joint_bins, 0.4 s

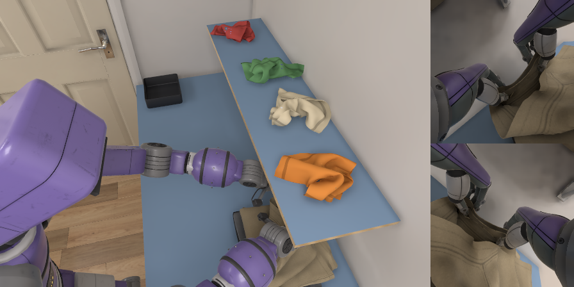R joints 79 -5 -47 35 10 -34 32, 726 24 839, 27 6 -96, 94 20 27, 0, tips 15 40 125, 22 53 126, 5 51 127, -13 47 122. L joints 75 19 -50 53 32 -34 19, 725 136 840, 27 -6 -96, -94 20 -28, 0, tips 18 -43 124, 23 -57 126, 4 -54 124, -12 -50 122. Torso joints 451. Base. Camera 384 -259 1700, 13 64 -76, 97 -23 -3

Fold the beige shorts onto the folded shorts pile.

142 117 110 92 148 141 129 0 128 128 128 128 128 128 128 128 128 128 128 128 133 123 125 113 141 130 115 0 128 128 128 128 128 128 128 128 128 128 128 128 129 128 128 128
